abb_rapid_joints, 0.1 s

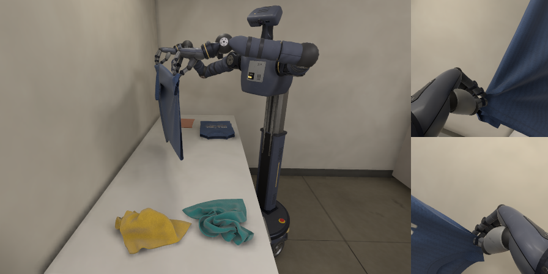R joints 7 70 25 125 41 -73 40, 512 -474 1373, 54 -18 -82, 78 -26 57, 0, tips 12 37 124, 22 52 126, 3 52 128, -12 47 122, -27 49 109. L joints 104 40 -92 86 89 -29 -9, 699 92 1372, 55 -18 -82, -46 75 -47, 0, tips 17 -39 125, 22 -54 127, 2 -51 126, -13 -47 122, -28 -49 110. Torso joints 884. Base. Camera 1183 939 1487, -55 -74 -38, -80 59 0
T_ROB_R: MoveAbsJ [6.8,70.3,25.4,124.9,41.0,-73.0,39.7], vmax, fine, tool0;
T_ROB_R: g_MoveTo 0.0;
T_ROB_R: Set_thumb [12.0,37.1,124.4];
T_ROB_R: Set_index [21.5,51.7,125.7];
T_ROB_R: Set_middle [3.1,51.8,127.6];
T_ROB_R: Set_ring [-12.4,47.0,122.0];
T_ROB_R: Set_little [-27.3,49.2,109.4];
T_ROB_L: MoveAbsJ [103.7,40.2,-92.4,85.8,88.6,-29.5,-8.7], vmax, fine, tool0;
T_ROB_L: g_MoveTo 0.0;
T_ROB_L: Set_thumb [17.5,-39.0,125.1];
T_ROB_L: Set_index [21.9,-54.3,126.8];
T_ROB_L: Set_middle [1.7,-50.9,126.1];
T_ROB_L: Set_ring [-12.6,-47.0,121.6];
T_ROB_L: Set_little [-27.9,-49.4,109.6];
Set_torso [883.7];
Set_base [0.0,0.0,0.0];

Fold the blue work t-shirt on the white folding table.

T_ROB_R: MoveAbsJ [7.7,71.1,23.9,124.8,41.0,-72.6,40.6], vmax, fine, tool0;
T_ROB_R: Set_thumb [21.5,81.5,97.3];
T_ROB_R: Set_index [18.3,26.7,112.0];
T_ROB_R: Set_middle [5.7,33.7,117.2];
T_ROB_R: Set_ring [-12.4,47.4,122.0];
T_ROB_R: Set_little [-28.0,49.5,109.3];
T_ROB_L: MoveAbsJ [103.7,40.9,-92.4,86.3,88.5,-29.6,-8.7], vmax, fine, tool0;
T_ROB_L: Set_thumb [21.8,-85.4,96.1];
T_ROB_L: Set_index [17.8,-23.5,111.0];
T_ROB_L: Set_middle [5.4,-37.4,118.0];
T_ROB_L: Set_ring [-12.5,-47.5,121.6];
Set_base [0.0,0.0,-0.3];
